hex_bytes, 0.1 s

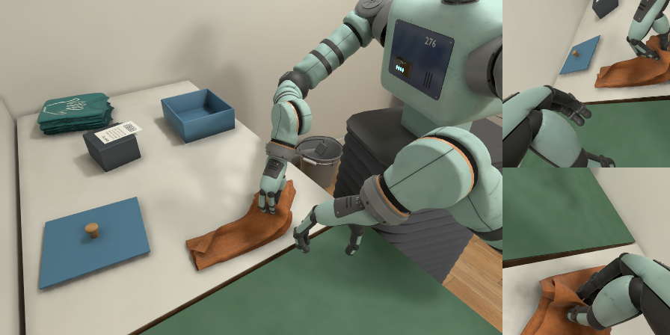R 44 487 492, 0 100 0, -52 1 -85, 4, tips 13 26 105, 18 43 106, 4 43 106. L 117 383 305, 0 100 0, 98 0 -20, 53, tips 12 -6 105, 18 -72 105, 3 -72 105. Base. Camera 1335, 0 60 80, 100 0 0

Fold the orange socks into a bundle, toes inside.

80884B71F7F980B7C1FFF800800800800800800800800800800800800800800800586800800800800800800800800800800800800
